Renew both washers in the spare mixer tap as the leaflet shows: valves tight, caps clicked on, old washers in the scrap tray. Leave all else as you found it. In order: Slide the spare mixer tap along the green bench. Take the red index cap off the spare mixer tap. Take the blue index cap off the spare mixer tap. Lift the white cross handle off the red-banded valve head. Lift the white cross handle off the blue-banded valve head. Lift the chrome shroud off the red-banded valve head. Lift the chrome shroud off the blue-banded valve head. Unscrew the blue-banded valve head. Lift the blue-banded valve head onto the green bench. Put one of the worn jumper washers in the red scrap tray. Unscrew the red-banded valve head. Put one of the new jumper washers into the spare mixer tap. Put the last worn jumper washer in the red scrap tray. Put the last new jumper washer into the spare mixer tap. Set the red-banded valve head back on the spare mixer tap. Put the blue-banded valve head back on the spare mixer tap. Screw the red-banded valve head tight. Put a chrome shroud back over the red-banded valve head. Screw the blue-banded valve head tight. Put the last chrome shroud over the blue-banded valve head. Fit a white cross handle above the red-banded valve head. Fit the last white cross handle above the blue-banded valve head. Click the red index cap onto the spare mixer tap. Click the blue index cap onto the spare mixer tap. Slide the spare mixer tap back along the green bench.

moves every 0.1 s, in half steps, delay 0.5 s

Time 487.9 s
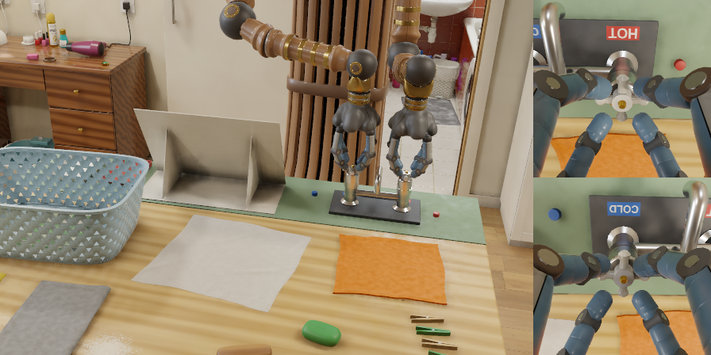C527 R564691660500600500556500417039t500471679i528500679m500529679r471500678e479607720 L601691652500600500583500556038t500529678i528500679m500471679r471500679e612641754

R452586533e480524543 L544582490
R468590523 L528586494498502499500
R481582513 L517580498
R492566509500502500500 L506564502
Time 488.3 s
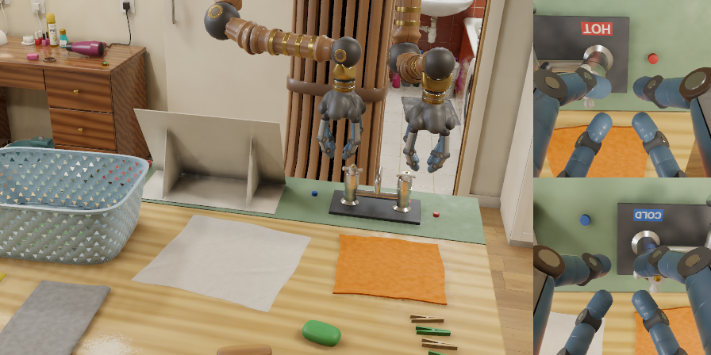C527 R552687667501600499555499417038t500471679i529500679m500529679r472500679e466611727 L613689649500600500583500555038t500529679i529500679m500471679r471500679e612641751

R495548506 L500546503
R496526505 L497524503
L497506503
hold
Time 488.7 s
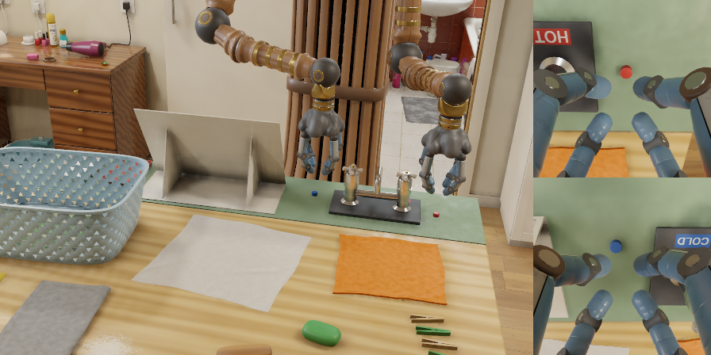C527 R541705674500600500555500416038t500471679i529500679m500529679r472500679e460617738 L624706646499600501584500554038t500529679i529500679m500471679r471500679e612641749

hold
hold
hold
R500498500
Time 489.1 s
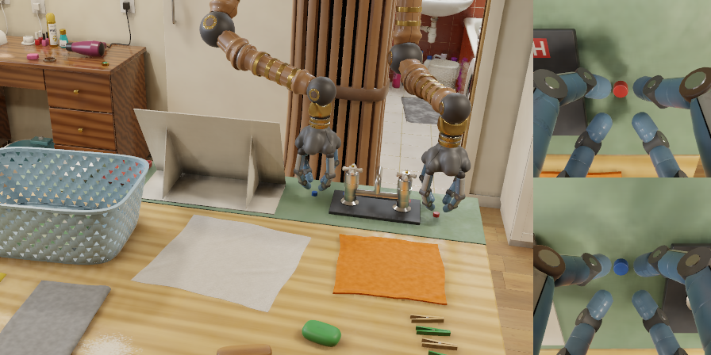C527 R540717675500600500554500416038t500471679i529500679m500529679r472500679e463619740 L625717646500600500584500554038t500529679i529500679m500471679r471500679e612641750

hold
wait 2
R499510504 L497510503
R497524503 L497522503
R497530503e511500493 L497528503
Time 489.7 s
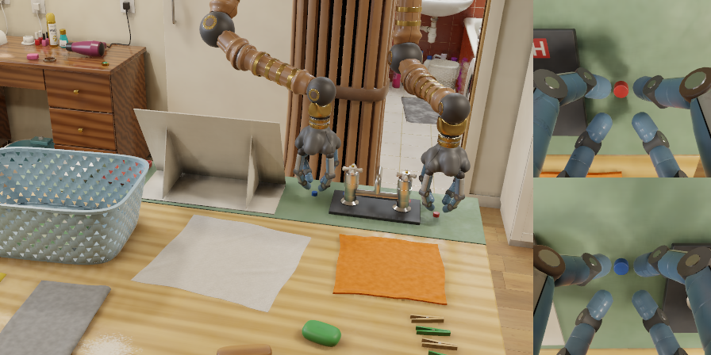C527 R540717675500600500554500416038t500471679i529500679m500529679r472500679e463619740 L625717646500600500584500554038t500529679i529500679m500471679r471500679e612641750

R497528503 L499526502
R500518503 L499518502
R500510503 L499510502
hold
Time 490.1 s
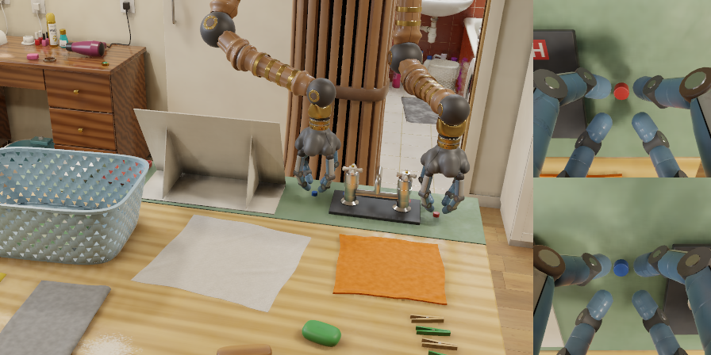C527 R540718675500600500554500416038t500471679i529500679m500529679r472500679e463620740 L625719646500600500584500554038t500529679i529500679m500471679r471500679e612641750

hold
Rr499500500 L499502504
hold
Rt500502500i498500500m500497500r502500500 Lt500498500i498500500m500503500r503500500
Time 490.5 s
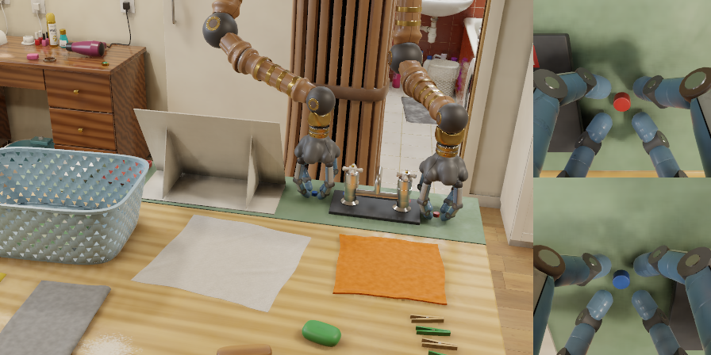C527 R540724675500600500554500416037t500471679i529500679m500528679r472500679e465620740 L625724646500600500584500554038t500529679i529500679m500471679r472500679e612641749

Rt500504500i495500500m500495500r504500500 Lt500496500i496500500m500505500r505500500
R497502503500498500500t500505500r505500500 L499502504500498500500t500496500
Rt500505500i495500500m500495500r505500500 Lt500496500i495500500m500505500r505500500
R497502503500498500500t500504500i495500500m500495500r505500500 Lt500496500i495500500m500505500r505500500
Rt500504500i495500500m500495500r505500500 L499502504501498498500t500496500m500505500r505500500
R500502503500498500500t500504500i495500500m500495500r505500500 Lt500496500i495500500m500505500r505500500
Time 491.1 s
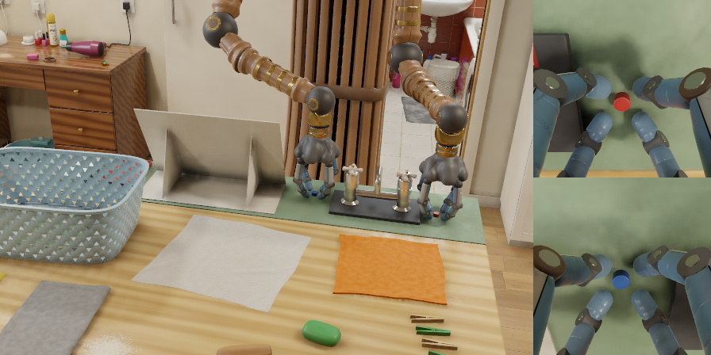C527 R540724675500600500554500416036t500472679i528500679m500528679r472500679e466620740 L625724646500600500584500554036t500528679i528500679m500472679r473500679e612641749

Rt500504500i495500500m500495500r505500500 L500502503500498500500t500496500i495500500m500505500r505500500
R500502503500498500500t500504500i495500500m500495500r505500500 Lt500496500i495500500m500505500r505500500
Rt500505500i495500500m500495500r505500500 L501502506500498500500t500496500i495500500m500505500r505500500
Rt500501500i497500500m500499500r503500500 Lt500495500i498500500m500505500r503500500
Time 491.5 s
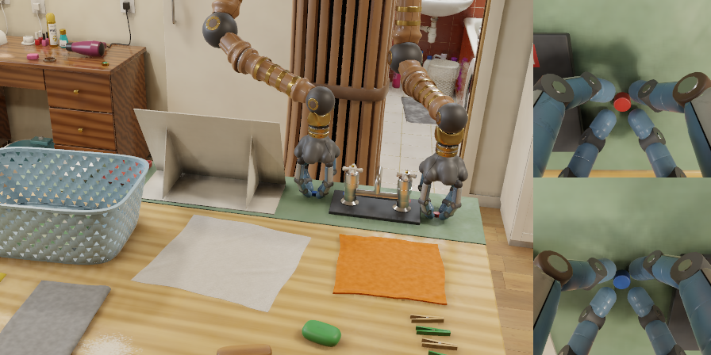C527 R540724675500600500555500417024t500478679i522500679m500522679r478500679e465620740 L625724646500600499584500555025t500522679i523500679m500478679r478500679e612641749

R497504503t500506496i490500494m501490494r510500494 Lt500497498i495500497m500505497r505500497
Rt500512492i481500488m501481488r519500488 Lt500491494i485500491m500515491r515500491
Rt500517488i474500482m500474482r526500482 Lt500485490i476500485m500524484r524500484
R499496504t500516490i475500484m500475484r524500484 L500496503t500483489i475500483m500525483r526500483
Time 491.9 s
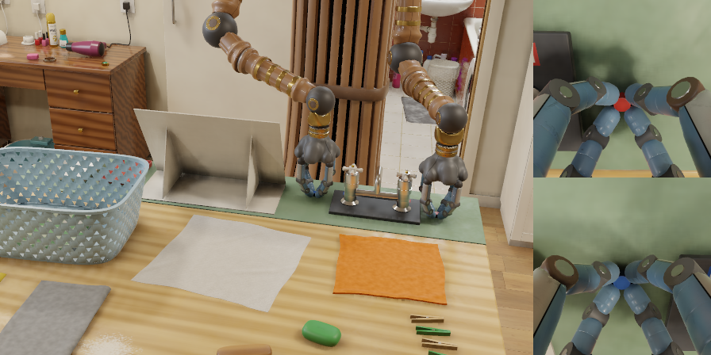C527 R540724675500600500556500417014t500483679i517500679m499517679r483500679e465620740 L625723646500600499583500556015t500518679i518500679m500483679r484500679e612641749

R499486504i476500484m500476484 L500486503t500484490i475500484
R499468502 L500468503
R500450500 L497452503
R504434498 L495434503
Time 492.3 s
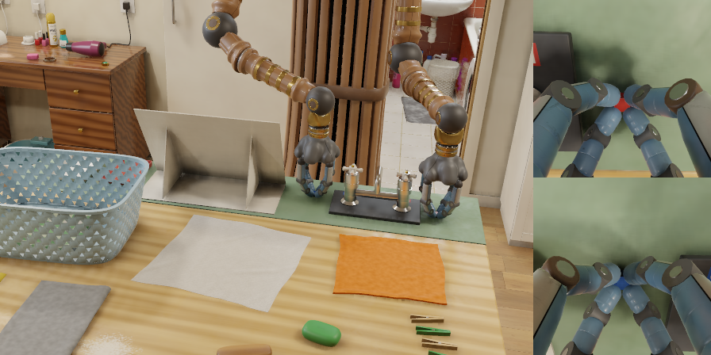C527 R540724675500600500556500417011t500484678i515500678m500515678r485500678e465620740 L625724646500600499583500556011t500516678i516500678m500485678r485500679e612641750

R511420496e489480476 L492418504
R524414486502502501500e500474462 L482408506502502501500
R537412476e516472451 L471406507
R554420469502502501500e533472444 L456412510503502500500
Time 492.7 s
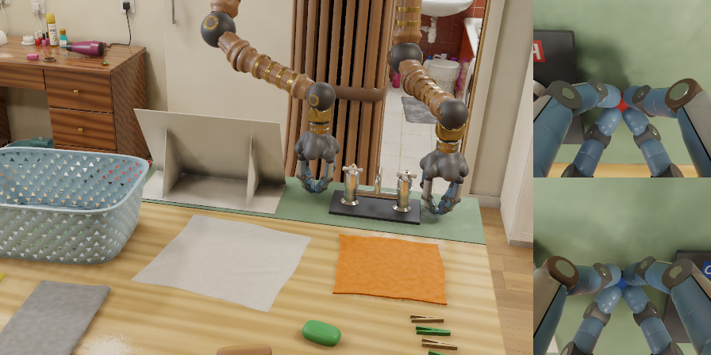C527 R540719675500600500556500417010t500485677i515500678m500514678r485500678e464620740 L625719646500600499583500556010t500516678i515500678m500486678r486500678e612641750

R562432463500502500500e547470440 L440424513501502498500
R566450461e554470443 L429446517500502500500
R561464460500502500500e557470449 L428468519502502501500
R551484469e550478461 L438492516
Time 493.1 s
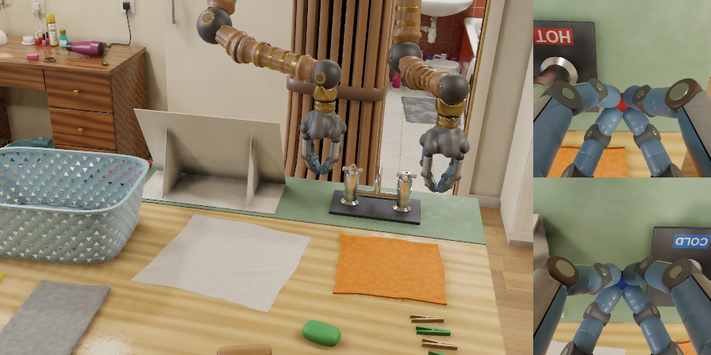C527 R544702672500600500556500417010t500485677i515500678m500514678r485500678e461616736 L622701647500600499583501556010t500516678i515500678m500486678r486500678e613641751

R536498478 L456508513
R518504491 L475510508
hold
hold
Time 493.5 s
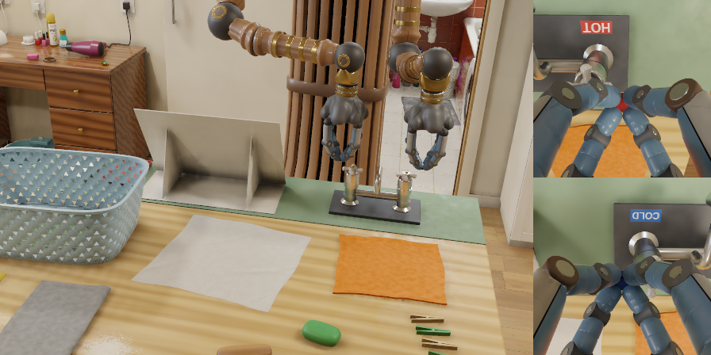C527 R558688664499600501555501416010t500485677i515500678m500514678r485500678e471609724 L609687650500600499584500555010t500516678i515500678m500486678r486500678e612641752

hold
R499506502498500499500 L499506502
R499514502 L499512502
R499512502 L499512502
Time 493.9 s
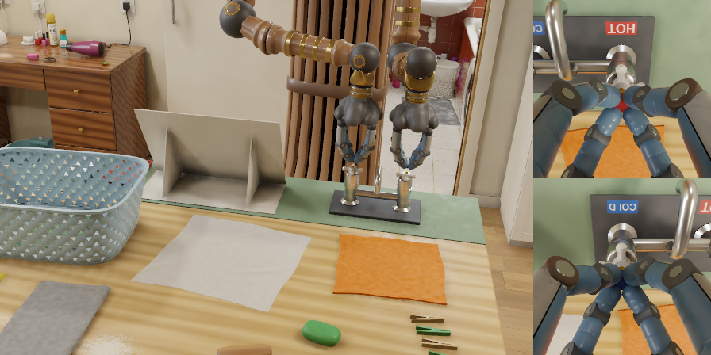C527 R565688659499600501554501416010t500485677i515500678m500514678r485500678e480606718 L601688651500600500584500554010t500516678i515500678m500486678r486500678e611641753

R499506502 L499506502
R497508503 L499506502
R499510504 L499508502
L499506504
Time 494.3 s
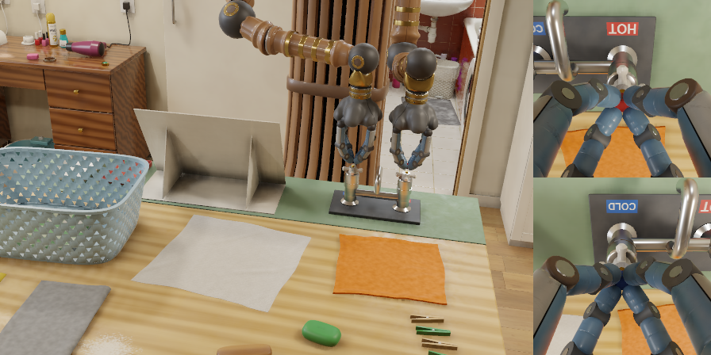C527 R564689659500600500554500416010t500485677i515500678m500514678r485500678e479606718 L601689651500600500584500554010t500516678i515500678m500486678r486500678e611641753

hold
L499498502
L499498502
R499500502
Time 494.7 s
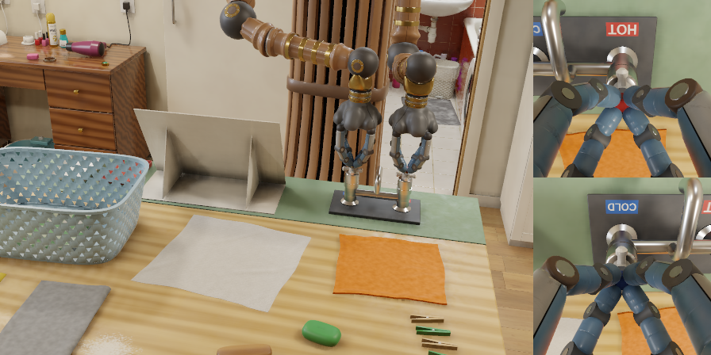C527 R564691659500600500554500416010t500485677i515500678m500514678r485500678e480607719 L601691651500600500584500554010t500516678i515500678m500486678r486500678e611641753

R499504502 L500504503
R497508503 L499508502
R497510503 L499510502i476501485m501524485
R499514502 L500514503
hold
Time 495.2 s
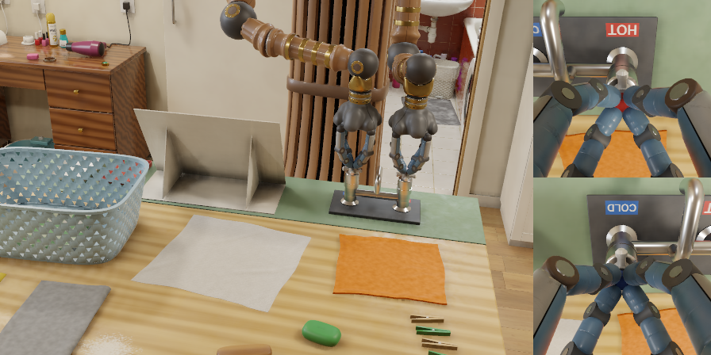C527 R564692659500600500554500416010t500485677i515500678m500514678r485500678e480607719 L601692651500600500584500554010t500516678i515500678m500486678r486500678e611641753

hold
R499502502 L499502502
R499494502m500477485 L499494502
R499494502 L499494502
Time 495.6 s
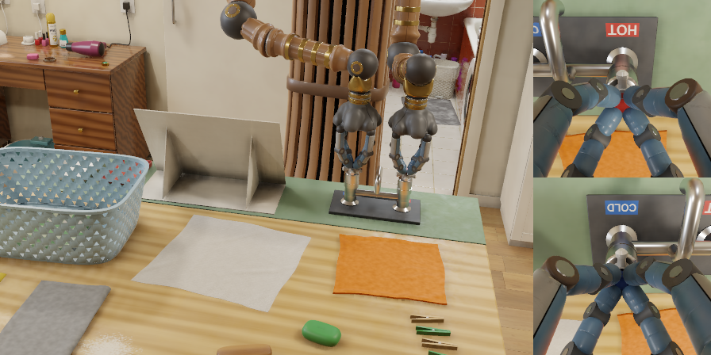C527 R564692659500600500554500416010t500485678i515500678m500514678r485500678e480607719 L601692651500600500584500554010t500516678i515500678m500486678r486500678e611641753

L499494504
hold
hold
Rt500512494i481500489m500483490r518500489 L497496503500502500500t500488493i481501489m500518489r519500488
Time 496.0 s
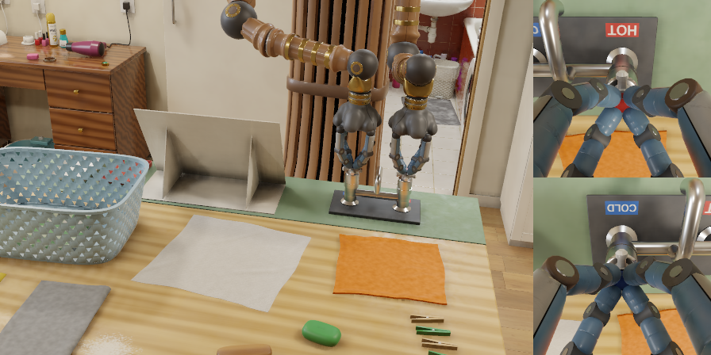C527 R564692659500600500554500416010t500484678i515500678m500514678r485500678e480608719 L601692651500600500584500554010t500516678i515500678m500486678r486500678e611641753

R499496502500502500500t500504498i493500497m500494497r506500497 Lt500496498i493500497m500506497r507500497
Rt500499500i501500500m500501500r499500500 Lt500501500i501500500m500499500r499500500
Rm500501500r499500500 Lt500501500i501500500m500499500r499500500
Rt500499499i501500499m500502499r499500499 L499498502500502500500t500501499i502500499m500498499r499500499
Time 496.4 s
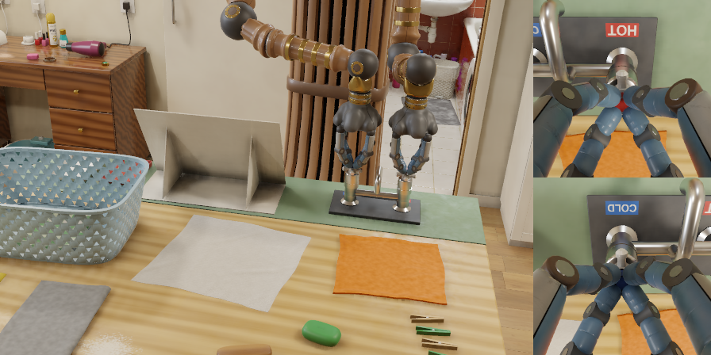C527 R564692659500600500554500416010t500484678i515500678m500514678r485500678e480608719 L601692651500600500584500554010t500515678i516500678m500486678r486500678e611642753

R499498504498502499500t500498499i502500499m500502499r498500499 Lt500502499i502500499m500498499r499500499
Rt500495500i506500500m500507500r494500500 Lt500506500i506500500m500493500r493500500
R497500503t500488500i513500500m500513501r488500500 Lt500512500i511500500m500487501r487500500
R499500502t500484501i517500501m500517501r483500501 L499498504500502500500t500516501i516500501m500483501r483500501
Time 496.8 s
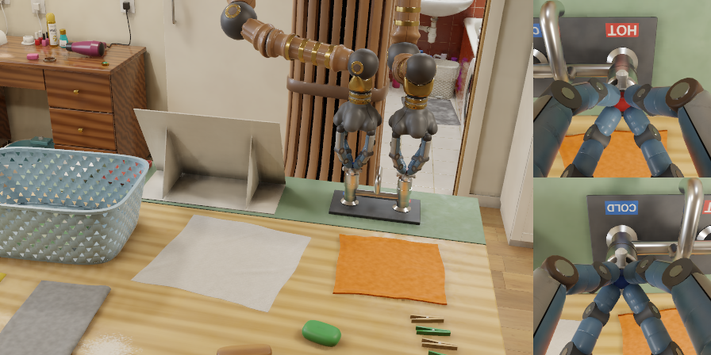C527 R564692659500600500553500415014t500482679i517500679m500516678r483500679e480608719 L601692651500600500584500554014t500517678i517500679m500484679r484500679e611641753

R499500502500502500500m500514501 Li513500501m500486501r486500501
Rm500509501 L500500503i509500501
hold
Rr498500500 L499498502498502499500
